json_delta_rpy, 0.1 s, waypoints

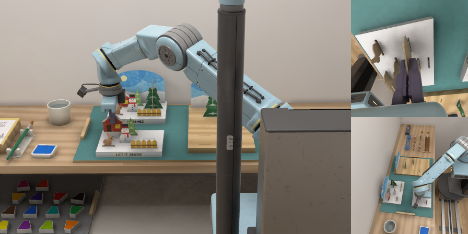R 479 508 89, -1 0 -100, 100 1 -1, 1. Camera -1137 251 846, 91 4 -42, 3 -100 -2

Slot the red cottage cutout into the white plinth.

{"arm": {"position": {"x": 0.2, "y": -0.5, "z": 0.1}, "rotation": {"roll": -0.1, "pitch": 0.0, "yaw": -0.4}, "grip": 0.00}}
